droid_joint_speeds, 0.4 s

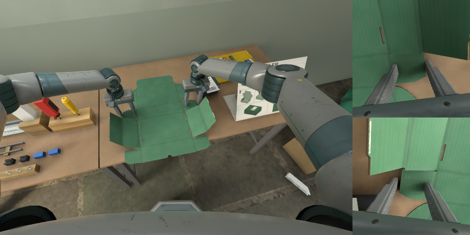R joints 71 14 -97 59 82 -69 34, 707 -91 18, -2 5 -100, -21 98 6, 60. L joints 72 39 -102 85 79 -63 61, 630 261 15, 1 -5 -100, -21 98 -5, 61. Torso joints 804. Base. Head 0 56. Camera 129 1 737, 55 0 -83, 0 -100 0

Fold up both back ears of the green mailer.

[0.06, 0.00, 0.02, 0.11, 0.00, -0.07, 0.10, 0.53, 0.11, -0.01, 0.05, 0.12, 0.04, -0.14, 0.09, 0.53, 0.000, 0.000, 0.000, 0.000, 0.00, 0.00]
